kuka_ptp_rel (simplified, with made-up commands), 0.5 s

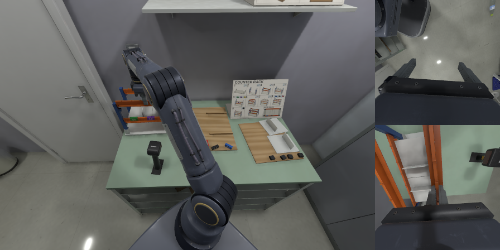R joints -10 45 -35 52 4 83 -62, 596 -325 258, 0 0 -100, -73 69 0, 6. L joints 43 -29 -22 123 -21 67 -39, 90 441 252, 0 0 -100, -34 94 0, 110. Torso joints 414. Base. Head -45 48. Camera 27 -56 743, 47 -47 -75, -71 -71 0

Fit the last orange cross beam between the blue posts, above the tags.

R: PTP_REL {A1 0.88, A2 0.65, A3 0.51, A4 1.55, A5 -0.02, A6 -2.55, A7 -1.32}
R: GRIP(0.2)
